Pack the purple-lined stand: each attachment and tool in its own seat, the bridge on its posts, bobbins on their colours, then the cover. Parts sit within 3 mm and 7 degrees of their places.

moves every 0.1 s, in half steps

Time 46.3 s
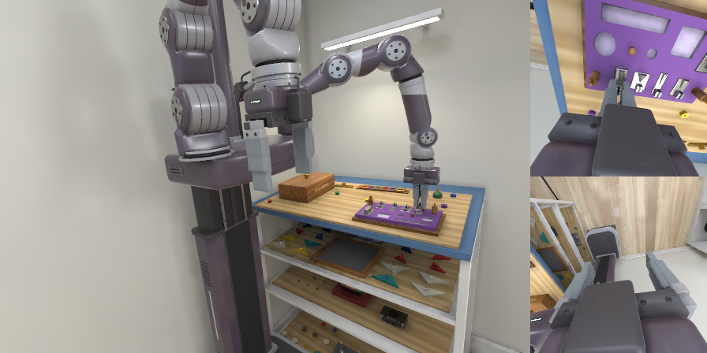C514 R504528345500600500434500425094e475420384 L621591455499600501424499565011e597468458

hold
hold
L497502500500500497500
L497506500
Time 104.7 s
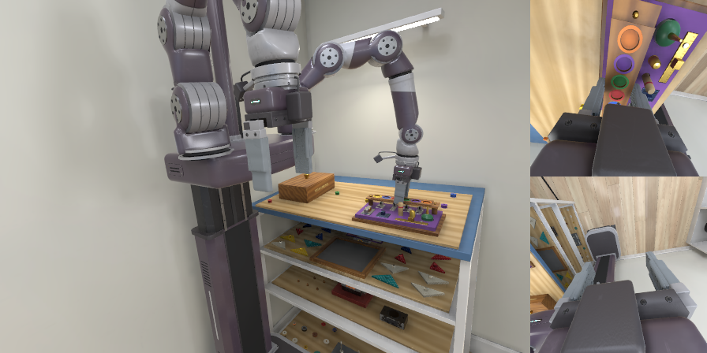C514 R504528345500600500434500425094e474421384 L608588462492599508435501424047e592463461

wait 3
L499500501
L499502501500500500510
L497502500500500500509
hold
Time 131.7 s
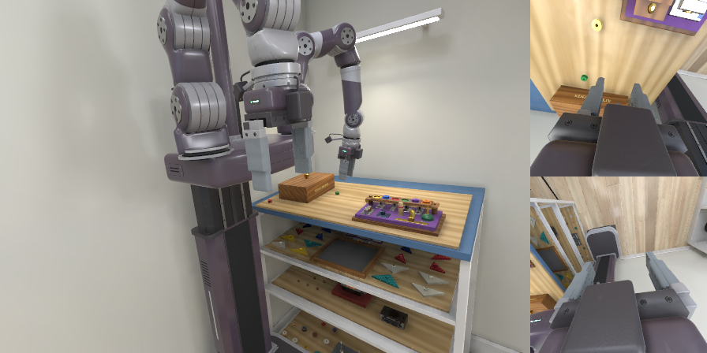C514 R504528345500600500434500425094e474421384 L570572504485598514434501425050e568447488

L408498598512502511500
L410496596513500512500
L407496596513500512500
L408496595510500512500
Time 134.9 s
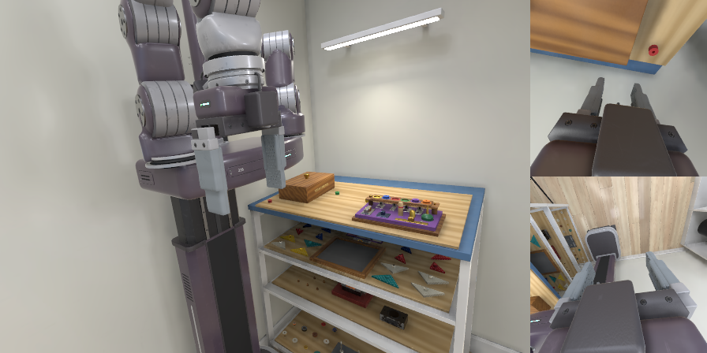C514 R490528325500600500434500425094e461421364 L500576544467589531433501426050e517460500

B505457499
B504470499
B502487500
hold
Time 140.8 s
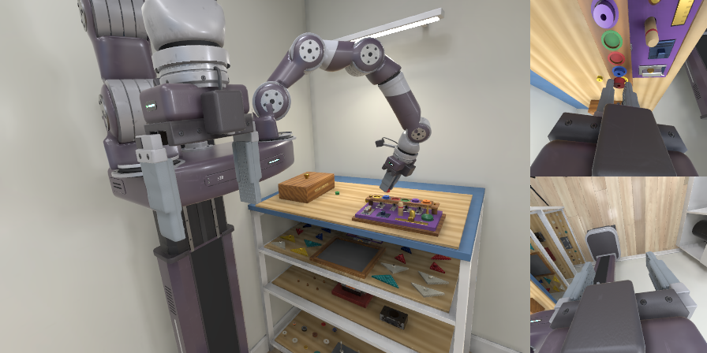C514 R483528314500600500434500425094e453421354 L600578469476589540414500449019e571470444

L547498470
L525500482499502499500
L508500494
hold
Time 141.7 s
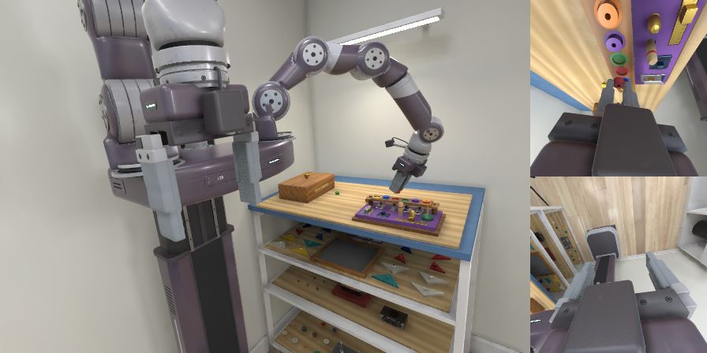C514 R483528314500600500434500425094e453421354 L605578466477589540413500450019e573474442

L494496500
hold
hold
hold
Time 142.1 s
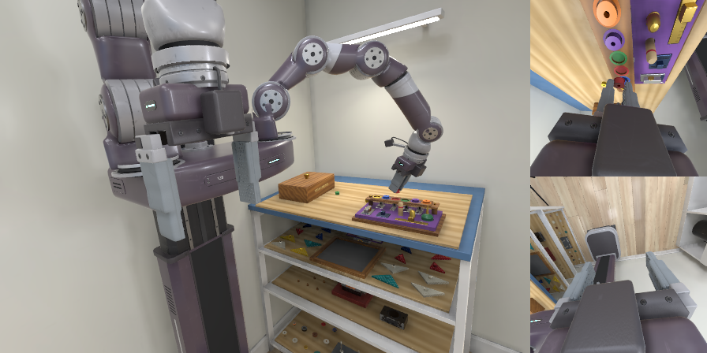C514 R483528314500600500434500425094e453421354 L605578466477589540413500450019e573473442

L494514500
L492526503
L492520503
L496508502
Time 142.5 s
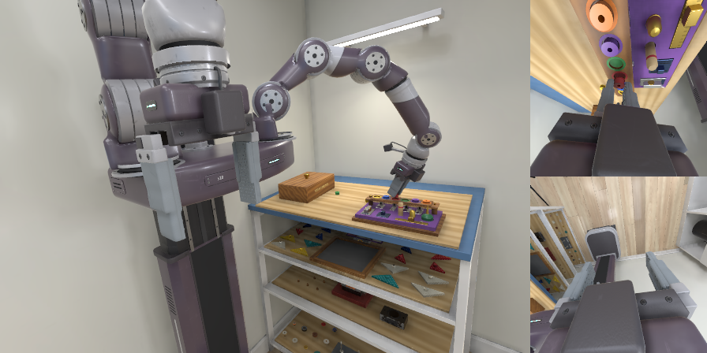C514 R483528314500600500434500425094e453421354 L604582467477589540413500450019e574476442

hold
hold
hold
L497500500
L499504499
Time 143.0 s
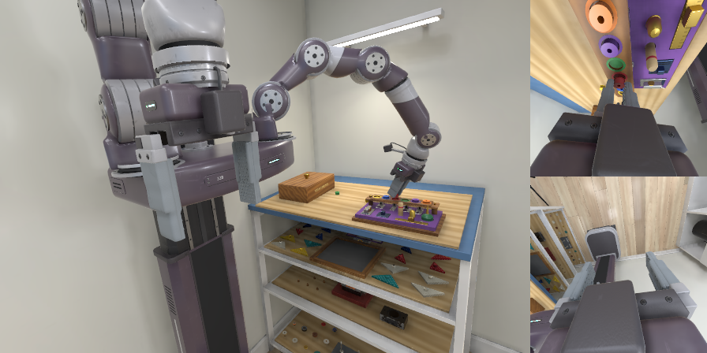C514 R483528314500600500434500425094e453421354 L604583467477589540413500450019e574476442

L499504499
L497502500
L496504502
L496504502
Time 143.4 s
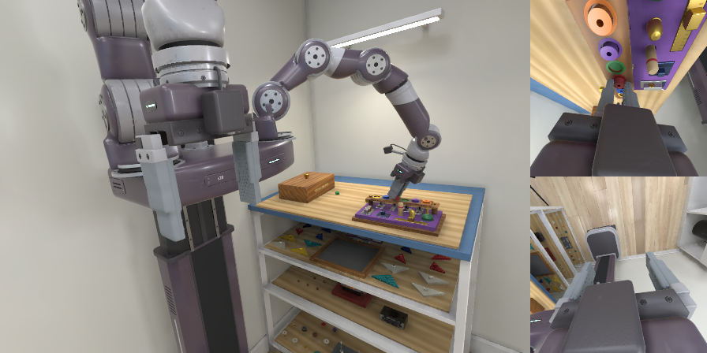C514 R483528314500600500434500425094e453421354 L604584467477589540413500450019e574478442

L497502500
hold
hold
hold
L497500500
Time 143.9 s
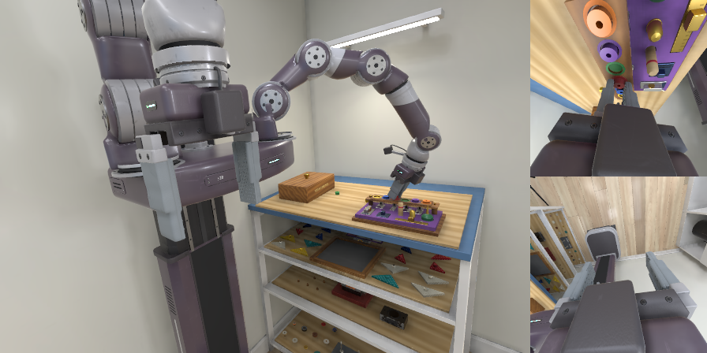C514 R483528314500600500434500425094e453421354 L604584466477589540413500450019e574478442

L497500500501500499510
L497500500501500499509
hold
hold
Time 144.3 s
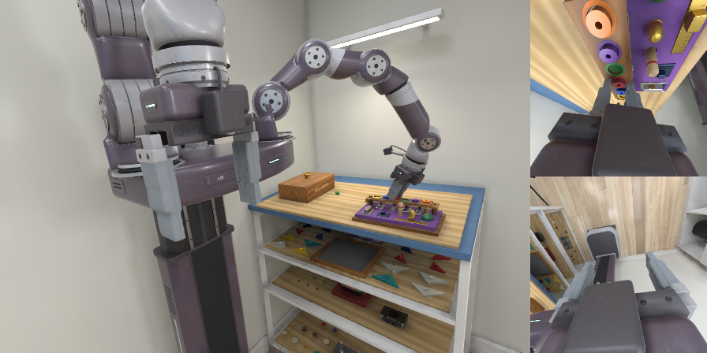C514 R483528314500600500434500425094e453421354 L604585466478589540413501450028e574478442

L499494501499500499500
L496480510497498497500
L491468524496492493500
L484476559488478483500
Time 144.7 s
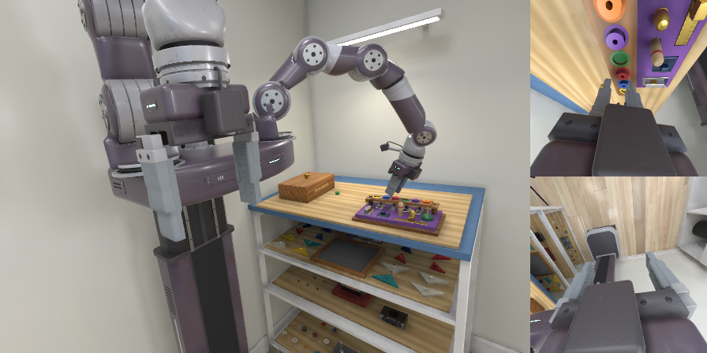C514 R483528314500600500434500425094e453421354 L603581470480591537415503447028e573474444

L476492593479464472500
L472504611472454468500
L473510614468448467522
L476522601471452473500
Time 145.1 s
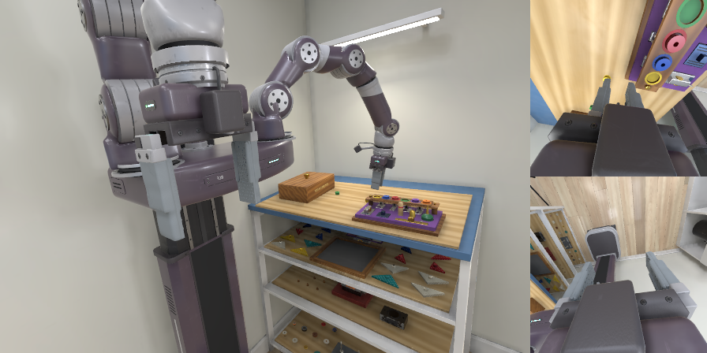C514 R483527314500600500434500425094e453421354 L598583493493599512440505420045e566469465

L480532583475462480500
L488540551483474486500
L492540526491484492500
L499524507497494497500
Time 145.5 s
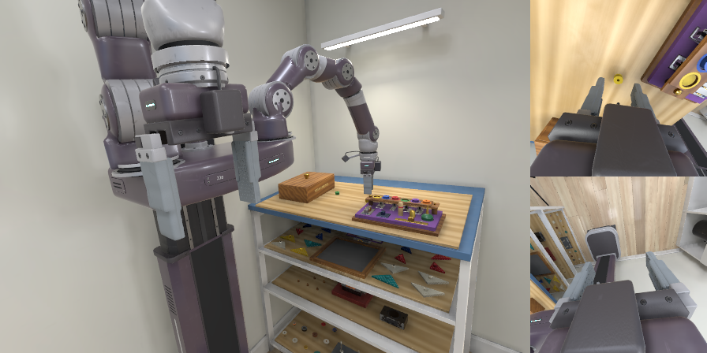C514 R483527315500600500434500425094e453421354 L596590502500600501454500411050e562475479

L499508499
hold
hold
hold
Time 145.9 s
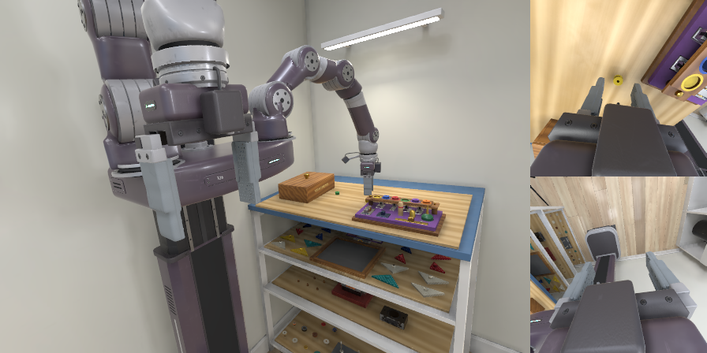C514 R483528314500600500434500425094e453421354 L596592502500600500454500411050e562476480

L496518502500500500486
L494536503
L494542500
L497532500
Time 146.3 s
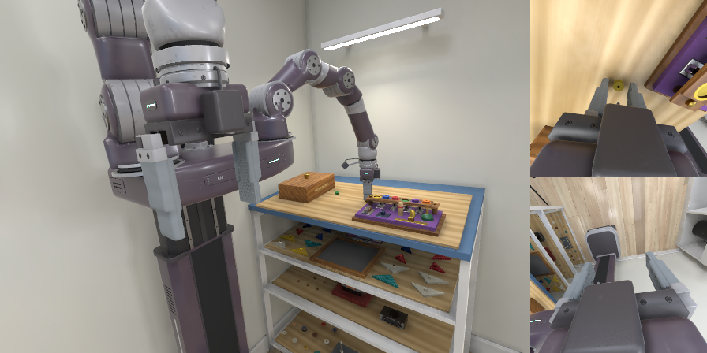C514 R483527314500600500434500425094e453421354 L595599503499600500454500411036e563482481

L499518499
hold
hold
L497498500500500500478
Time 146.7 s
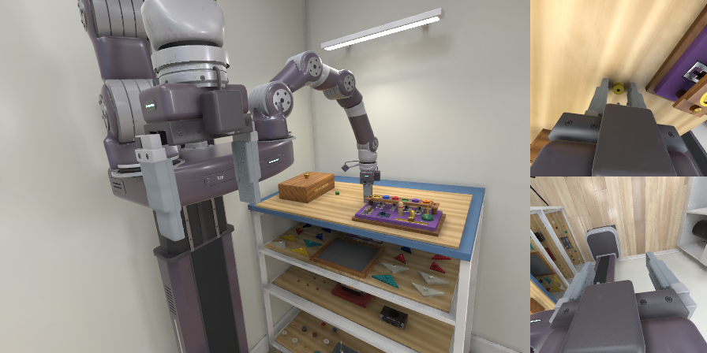C514 R483528314500600500434500425094e453421354 L595600503500600500454500411035e564484481

L497498500
hold
hold
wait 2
L497470492500504500500
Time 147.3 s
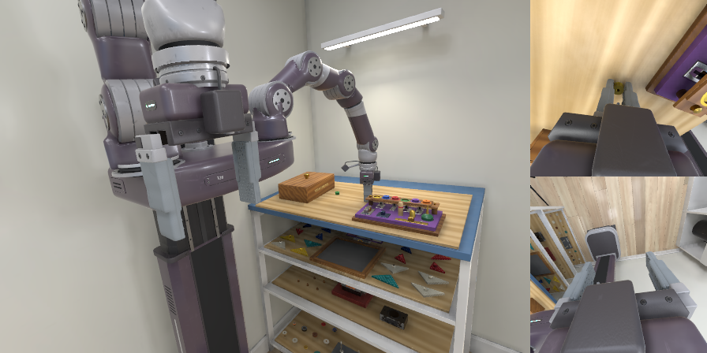C514 R483528314500600500434500425094e453421354 L595600503499600500454500411019e564484481

L497440480500508500500
L496418449500516500500
L492418415500524500500
L491436396499526501500
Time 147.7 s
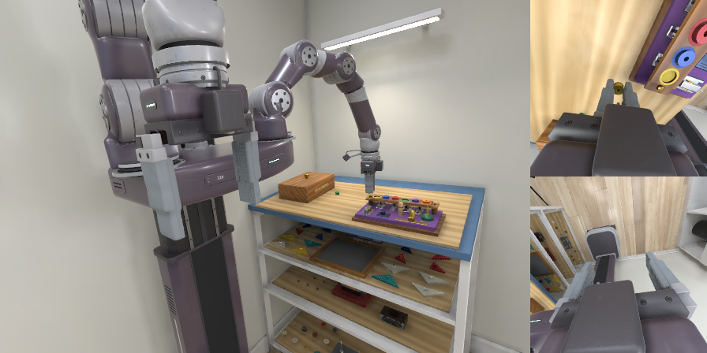C514 R483527314500600500434500425094e453421354 L595586493500600501445501417019e562469474

L489462394499522501500
L492488418499514501500
L494506448499508501500
L498510473497504500500
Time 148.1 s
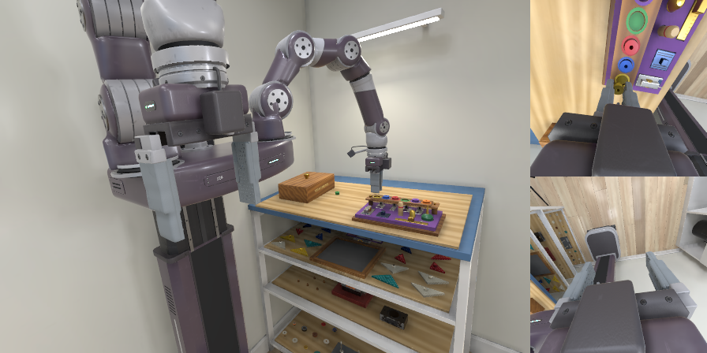C514 R483528314500600500434500425094e453421354 L593582476499600501436500423019e563463463

hold
L499500499
hold
L497498500
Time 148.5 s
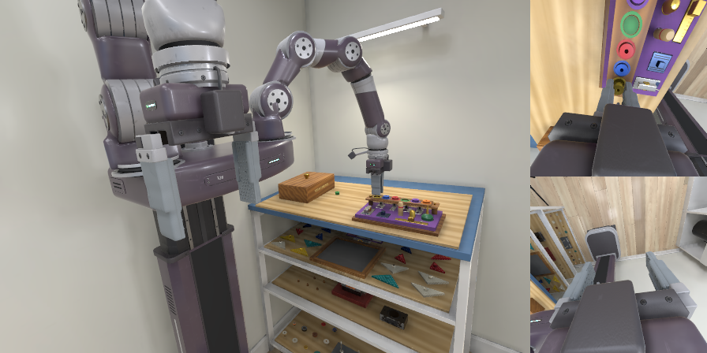C514 R483528314500600500434500425094e453421354 L593583475499600500435500424019e563464463

hold
hold
L499504499
L499508499501500499500
L499508499
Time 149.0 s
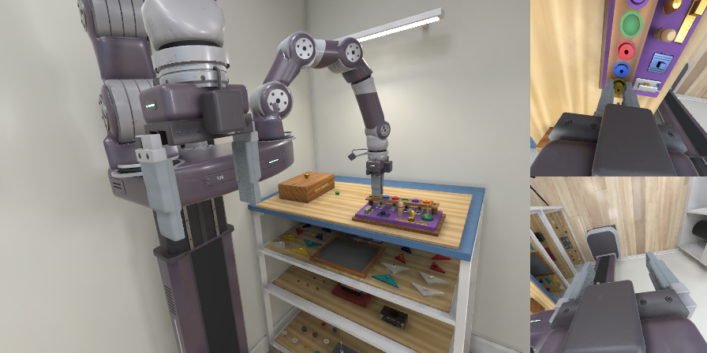C514 R483528314500600500434500425094e453421354 L593585475500600501435500424019e563465463

L499504499
L499504499
L497504500
hold
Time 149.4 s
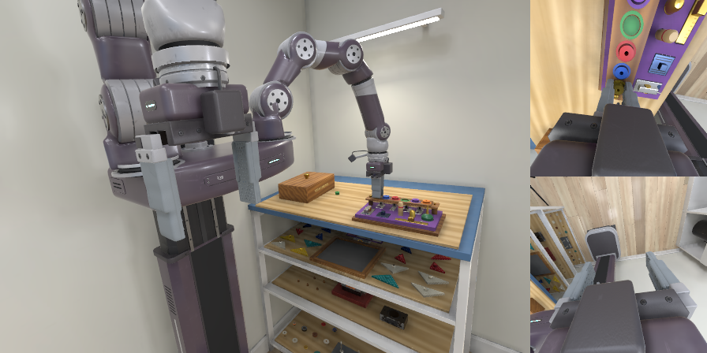C514 R483528314500600500434500425094e453421354 L593586475500600501435501424019e564466463

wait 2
L499500499
L499500499500500500510
L497500500499500499509
hold
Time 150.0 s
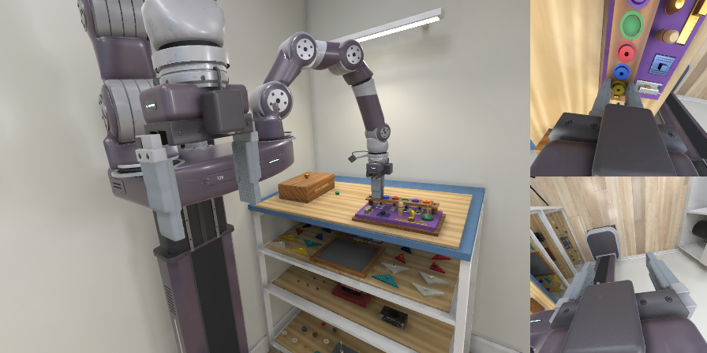C514 R483528314500600500434500425094e453421354 L594586475500600500435500424028e564466463

L497498500500500500500
L497494500
L495478509500498500500
L490462526500494500500
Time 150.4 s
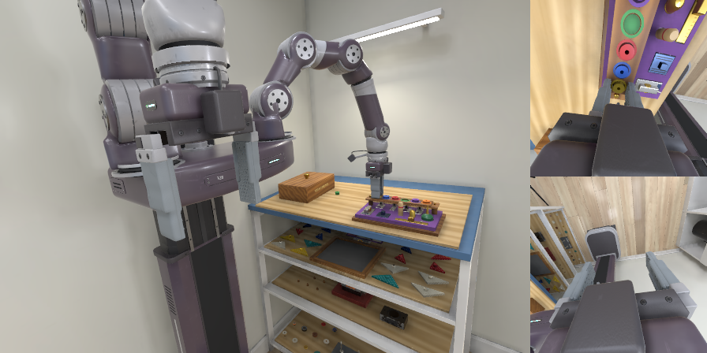C514 R483528314500600500434500425094e453421354 L593585476500600500436500423028e563465464

L479460560500488500500
L466472592500482500500
L461484612500476500500
L460494619500472500522
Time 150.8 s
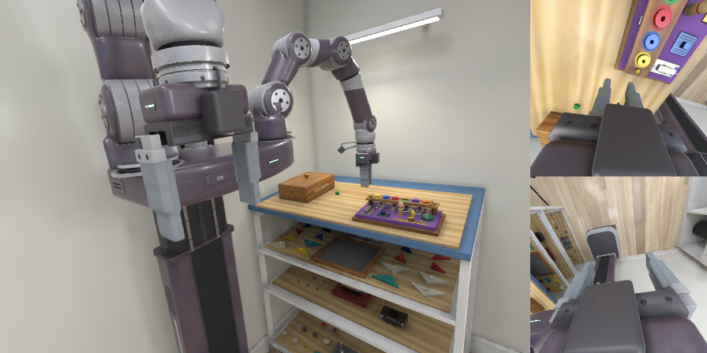C514 R483528314500600500434500425094e453421354 L588579492501600500445500416028e557461473

L460498622501470501500
L459500620501470501500
L460506619503470500500
L460518616503472500500
